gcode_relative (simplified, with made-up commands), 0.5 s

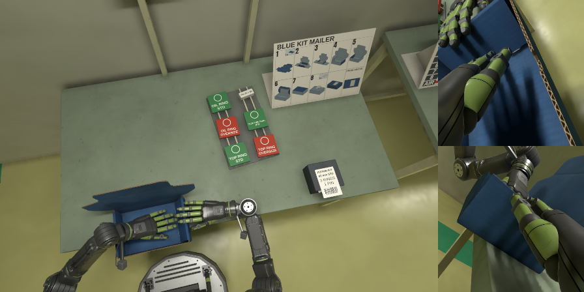R 368 -190 802, 9 69 -71, 6 71 70, 27, tips 55 104 74, 27 142 98, 4 150 105, -18 147 95, -40 120 88. L 351 -11 817, -1 5 -100, -13 99 5, 31, tips 56 -104 75, 27 -145 95, 4 -155 100, -18 -145 97, -40 -123 85. Base. Camera 252 -264 1945, 33 -7 -94, -21 -98 0

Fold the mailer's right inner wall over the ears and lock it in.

T1 G91 G1 X-0.3 Y1.3 Z0.5 A0.0 B0.0 C0.0 S12.2
T1 M100 (index) 0.0 1.1 -0.8
T1 M100 (middle) 0.7 3.3 -3.8
T1 M100 (ring) 0.3 0.9 -1.6
T1 M100 (little) 1.0 3.1 -2.7
T2 G91 G1 X-5.5 Y-15.1 Z-24.9 A0.1 B-0.1 C-0.1 S30.1
T2 M100 (middle) -0.7 0.5 0.3
M100 (base) 0.0 0.1 0.0
